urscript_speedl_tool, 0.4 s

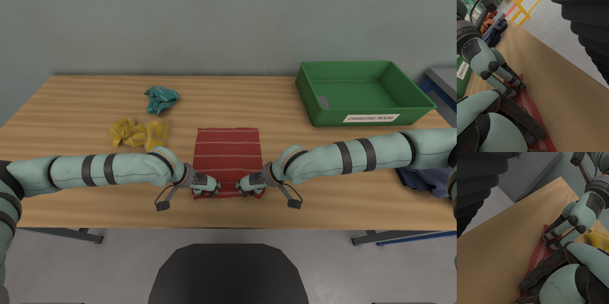R 60 521 188, 0 100 1, -100 0 6, 9, tips 12 26 105, 18 46 106, 3 49 105. L -61 521 186, 0 100 0, -99 0 -11, 15, tips 12 -19 105, 17 -45 105, 3 -49 105. Base. Head 0 48. Camera 535, 0 84 55, 100 0 0

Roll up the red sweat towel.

speedl(in_tool([-0.001, 0.005, -0.003, 0.00, 0.00, 0.00]), a=5) # right
rq_move(255) # right
set_thumb([-0.001, -0.006, -0.001]) # right
set_index([0.000, -0.012, -0.002]) # right
set_middle([0.000, -0.013, -0.002]) # right
speedl(in_tool([0.000, -0.004, 0.000, 0.00, 0.00, 0.00]), a=5) # left
rq_move(254) # left
set_thumb([0.000, 0.000, 0.000]) # left
set_index([0.000, 0.006, -0.002]) # left
set_middle([0.000, 0.014, 0.000]) # left
set_base([0.000, 0.000, 0.000])
set_head([0.00, 0.00])
